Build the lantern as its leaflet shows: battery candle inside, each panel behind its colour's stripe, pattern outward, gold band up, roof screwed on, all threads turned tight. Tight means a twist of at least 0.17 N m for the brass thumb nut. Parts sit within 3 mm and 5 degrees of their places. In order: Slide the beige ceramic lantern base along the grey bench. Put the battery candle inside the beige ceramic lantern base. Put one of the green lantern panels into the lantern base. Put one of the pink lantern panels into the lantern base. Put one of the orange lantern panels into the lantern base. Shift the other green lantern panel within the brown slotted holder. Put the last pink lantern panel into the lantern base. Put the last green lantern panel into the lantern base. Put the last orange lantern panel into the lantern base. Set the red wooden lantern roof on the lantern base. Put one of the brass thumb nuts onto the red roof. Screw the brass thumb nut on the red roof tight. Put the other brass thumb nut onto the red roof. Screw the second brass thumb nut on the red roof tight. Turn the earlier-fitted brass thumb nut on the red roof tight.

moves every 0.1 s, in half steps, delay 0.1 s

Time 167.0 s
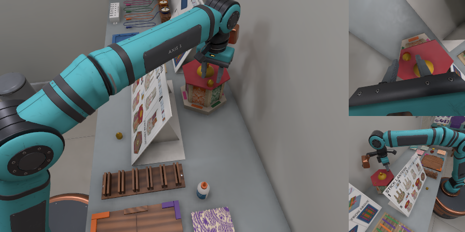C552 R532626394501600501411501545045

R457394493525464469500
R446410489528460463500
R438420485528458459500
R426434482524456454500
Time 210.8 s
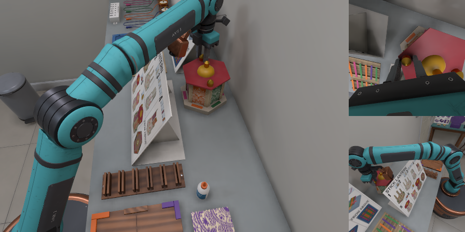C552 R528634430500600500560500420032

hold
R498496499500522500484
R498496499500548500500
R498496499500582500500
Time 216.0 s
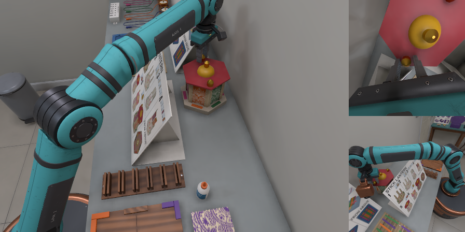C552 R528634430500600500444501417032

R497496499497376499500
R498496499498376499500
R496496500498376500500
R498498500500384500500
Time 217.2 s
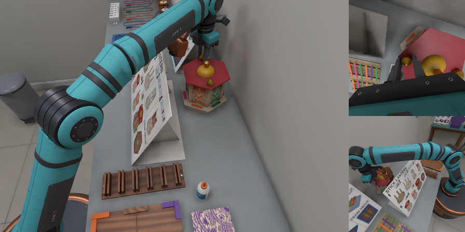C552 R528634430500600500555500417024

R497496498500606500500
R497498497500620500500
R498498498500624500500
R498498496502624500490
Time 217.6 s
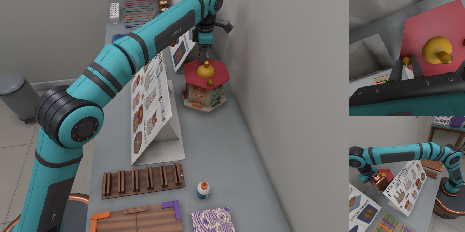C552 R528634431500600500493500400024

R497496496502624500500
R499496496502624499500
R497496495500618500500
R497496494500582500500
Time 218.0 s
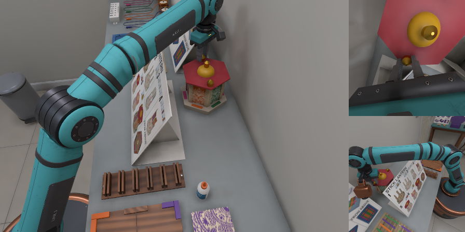C552 R528634431500600500425500434024

hold
hold
hold
hold
R496496494498480499510
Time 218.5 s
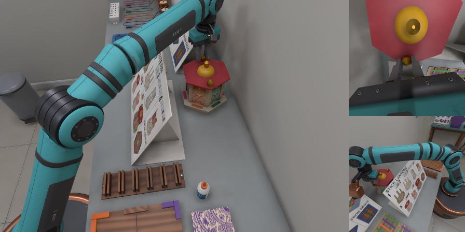C552 R528634431500600500411500455024

R496496494498454499508
R497496496500420500500
R497498501500396500500
R499500502500380500500
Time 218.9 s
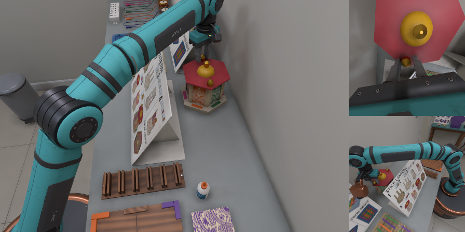C552 R528634430500600500424500435032

R497498500499376498500
R497496499500376500500
R498496499500376500500
R498496498498376500500
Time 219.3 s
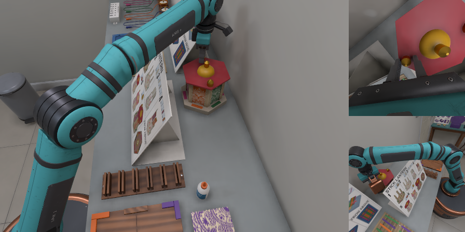C552 R528634430500600500490500401032

R498498500498382500500
R496498499498420499500
R496498498500462500500
R497496498
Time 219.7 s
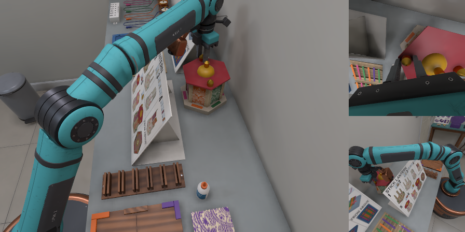C552 R528634430500600500557500418032

hold
hold
R497496500500518500468
R497496500500536500500
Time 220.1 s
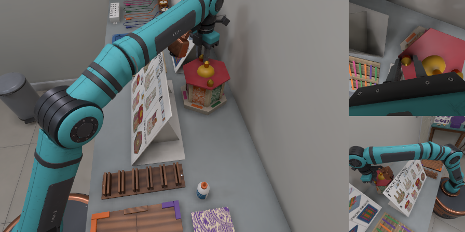C552 R528634430500600500560500420032

R498496499500564500500
R499496497500582500500
R499496497500594500500
R499496497500596500500
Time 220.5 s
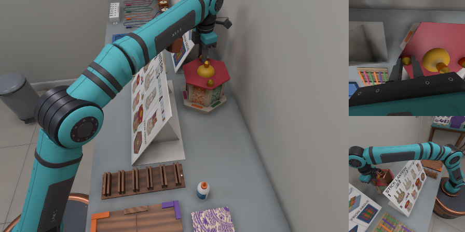C552 R528634431500600500531500405024

R498496498500584500500
R498496496500568500500
R498496496500556500500
R499496496500554500500
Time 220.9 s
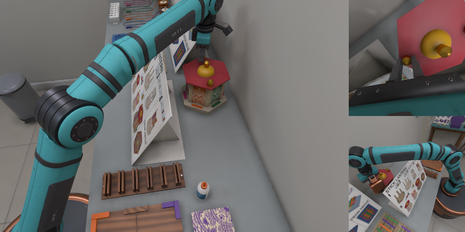C552 R528634431500600500478500402024

R499496496500552500500
R499496496500552500500
R497496495499552498500
R499496494499554498500
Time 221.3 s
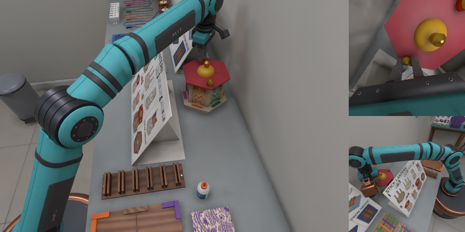C552 R528634431500600500448500414024

R498496494500554500500
R498496494500554500500
R497496494500554500500
R497496495498552499500
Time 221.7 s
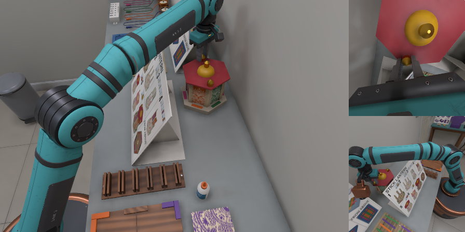C552 R528634431500600501424500435024

R496496495498536499500
hold
R495496497500506500500
hold
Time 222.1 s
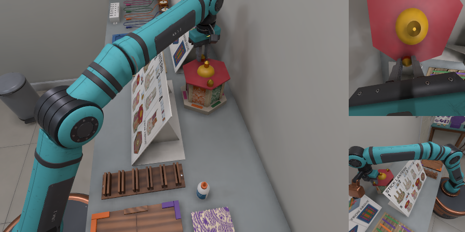C552 R528634430501600500411501455024

hold
R495496497500480500510
R495496497500454500508
R496496498500420500500
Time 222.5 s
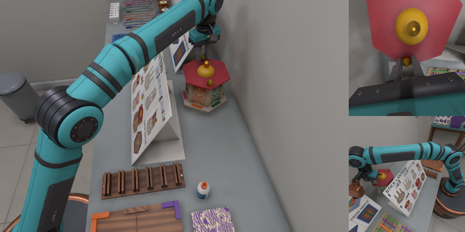C552 R528634430501600500412501453034

R498498499499396502500
R500498500499380502500
R497498500500376500500
R497496499500376500500
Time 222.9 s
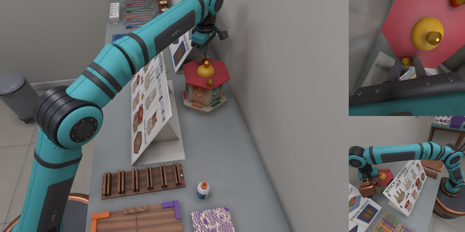C552 R528634430500600500453500412032

R498496499499376498500
R498498498498376498500
R498498500498384500500
R496496499498420499500
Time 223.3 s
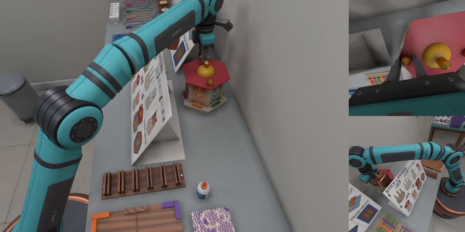C552 R528634430501600500529500404032

R498496499500462500500
R497496498500490500500
hold
hold
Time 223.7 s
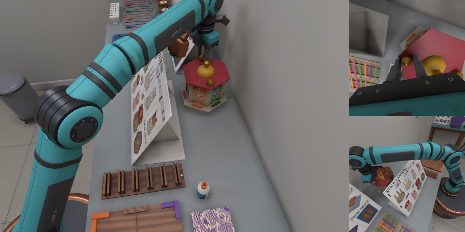C552 R528634430500600500561500421032

R497498500500520500468
R497498500500540500500
R498498499500554500500
R497498498500558500500
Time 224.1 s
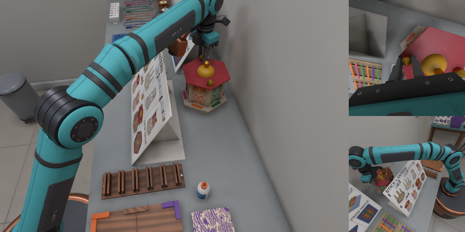C552 R528634430500600500553500415024

R499496497500558500500
R499496497500558500500
R499496498500556500500
R498496498500556498500
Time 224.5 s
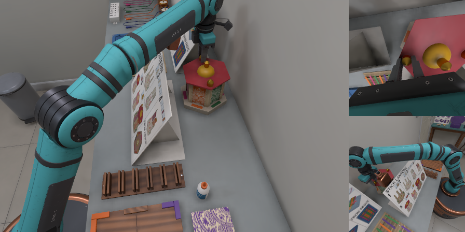C552 R528634431500600500520500402024

R498496498500558498500
R498496496500558500500
R498496496500558500500
R499496496500558500500
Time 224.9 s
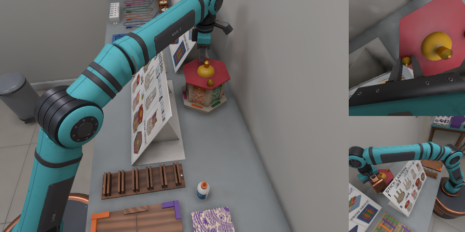C552 R528634431500600500485500401024

R499496496500558500500
R498496494500558500500
R498496495500558500500
R497496495500558500500
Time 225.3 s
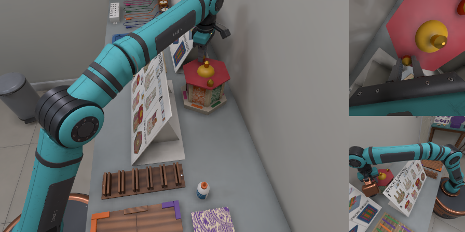C552 R528634431500600500452500412024

R497496495500556500500
R496496495500556500500
R496496496499558499500
R495496496498556499500
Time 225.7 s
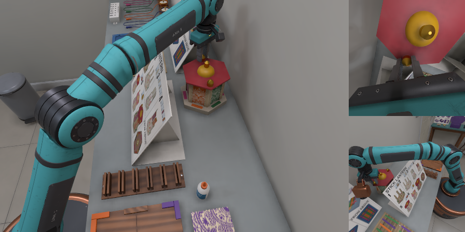C552 R528634431500600501425500434024

R495496496500538500500
R495496497500520500500
hold
hold
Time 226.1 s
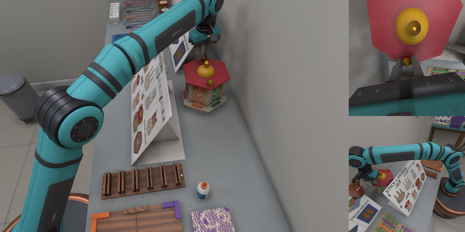C552 R528634431500600500411501455024

hold
R495496497500482500510
R495496497500462500508
R496496498500434500500
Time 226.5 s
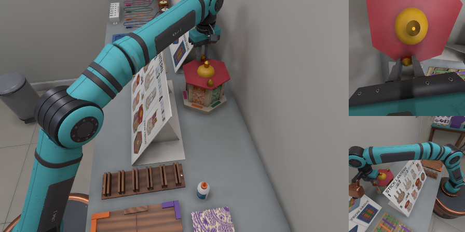C552 R528634430500600500411501454034

R498498499500414500500
R498498499500400500500
R499498499500398500500
R497496499497398499500
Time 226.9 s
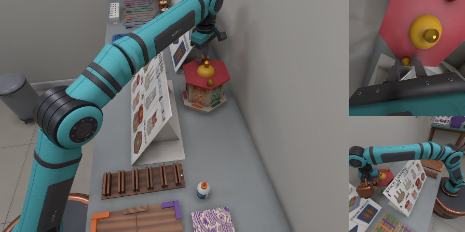C552 R528634430500600501444501417032

R497498499497404499500
R498496499498434501500
R498496498500468500500
hold
